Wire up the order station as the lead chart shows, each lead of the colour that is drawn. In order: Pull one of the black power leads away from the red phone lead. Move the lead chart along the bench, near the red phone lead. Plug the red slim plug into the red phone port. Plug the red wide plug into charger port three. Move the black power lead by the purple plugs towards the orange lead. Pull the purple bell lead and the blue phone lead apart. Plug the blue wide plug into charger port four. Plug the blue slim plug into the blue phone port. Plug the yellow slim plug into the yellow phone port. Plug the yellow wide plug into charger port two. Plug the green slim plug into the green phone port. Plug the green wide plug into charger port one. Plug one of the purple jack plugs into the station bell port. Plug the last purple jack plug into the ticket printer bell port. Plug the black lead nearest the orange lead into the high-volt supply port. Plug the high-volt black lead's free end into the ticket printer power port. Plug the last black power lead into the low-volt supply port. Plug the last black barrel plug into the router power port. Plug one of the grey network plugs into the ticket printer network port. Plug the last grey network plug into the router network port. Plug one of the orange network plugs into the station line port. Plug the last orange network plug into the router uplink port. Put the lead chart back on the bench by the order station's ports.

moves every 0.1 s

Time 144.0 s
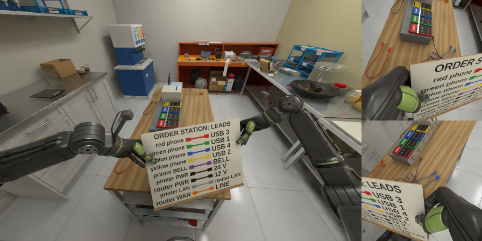C538 R559597338447567447479550584000t516537623i521549625m505550624r488546622l473549609e608587277 L472597316571567479522451416000t515464624i521452625m504452625r488452622l472451609e374566272 E504539

B500566501
B500566501
B500567501
B500566500
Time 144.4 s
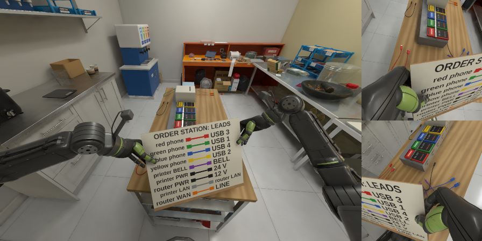C538 R559597338447567447479550584000t516537623i521549625m505550624r488546622l473549609e608587277 L473597316572567479521451416000t515464624i521452625m504452625r488452622l472451609e374566272 E504539

B500566500
B500564500
B500562501
B500559501
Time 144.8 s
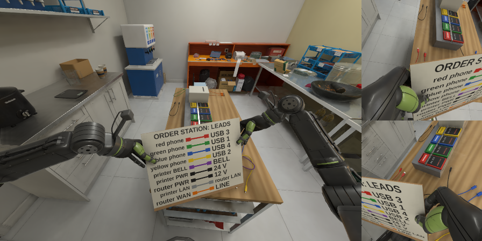C538 R559597338447567447479550584000t516537623i521549625m505550624r488546622l473549609e608587277 L473597316572567479521451416000t515464624i521452625m504452625r488452622l472451609e375566272 E504539

B500556500
B500553500
B500549500
Li497523487m500506496 B500544500
